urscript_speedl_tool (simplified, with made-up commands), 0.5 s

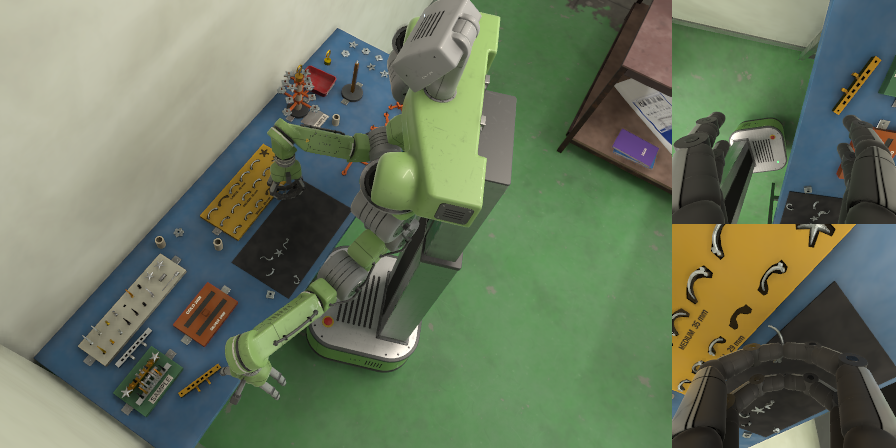R -30 1467 877, 5 98 -19, 97 0 24, 0, tips 18 -7 130, 18 6 131, -18 5 130, -18 -6 130. L -90 1377 284, 0 100 0, -93 0 38, 126, tips 18 74 147, 18 -74 147, -18 -74 147, -18 74 147. Base. Camera 1505, 8 88 47, 100 -9 0

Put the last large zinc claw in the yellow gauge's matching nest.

right: speedl(in_tool([0.040, -0.119, -0.008, -0.30, -0.01, -1.59]), a=5)
right: rq_move(255)
right: set_thumb([0.000, 0.002, -0.002])
right: set_index([0.000, -0.002, -0.002])
right: set_middle([0.000, -0.002, 0.000])
right: set_ring([0.000, 0.000, 0.000])
left: speedl(in_tool([0.000, 0.001, 0.000, 0.00, 0.00, 0.00]), a=5)
left: rq_move(0)
left: set_thumb([0.000, 0.000, 0.000])
left: set_index([0.000, 0.000, 0.000])
left: set_middle([0.000, 0.000, 0.000])
left: set_ring([0.000, 0.000, 0.000])
set_base([0.000, 0.000, 0.000])
